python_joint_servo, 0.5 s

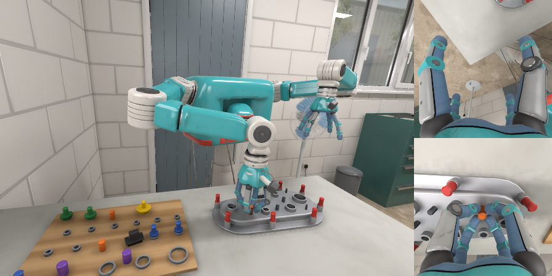R joints 71 56 -72 100 -97 83 29, 472 -242 928, 2 -1 -100, -87 -49 -1, 15, tips 0 -14 123, 13 0 123, 0 14 123, -15 0 122. L joints 89 46 -63 106 -81 99 -11, 412 122 1092, 0 0 -100, 0 -100 0, 126, tips 0 73 123, 73 0 123, 0 -73 123, -73 0 123. Torso joints 480. Base. Camera 812 -593 1253, -83 49 -27, 50 86 4
right.servo_j([1.232, 0.971, -1.263, 1.739, -1.693, 1.441, 0.506])
right.gripper.move(0.015)
right.move_thumb(0.000, -0.014, 0.123)
right.move_index(0.013, 0.000, 0.123)
right.move_middle(0.000, 0.014, 0.123)
right.move_ring(-0.015, 0.000, 0.122)
left.servo_j([1.553, 0.801, -1.098, 1.846, -1.407, 1.723, -0.187])
left.gripper.move(0.126)
left.move_thumb(0.000, 0.073, 0.123)
left.move_index(0.073, 0.000, 0.123)
left.move_middle(0.000, -0.073, 0.123)
left.move_ring(-0.073, 0.000, 0.123)
torso.move(0.480)
base.move(0.000, 0.000, 0.000)

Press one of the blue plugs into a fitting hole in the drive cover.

right.servo_j([1.256, 0.999, -1.243, 1.762, -1.660, 1.471, 0.504])
right.gripper.move(0.029)
right.move_thumb(0.000, -0.022, 0.123)
right.move_index(0.022, 0.000, 0.123)
right.move_middle(0.000, 0.022, 0.123)
right.move_ring(-0.022, 0.000, 0.123)
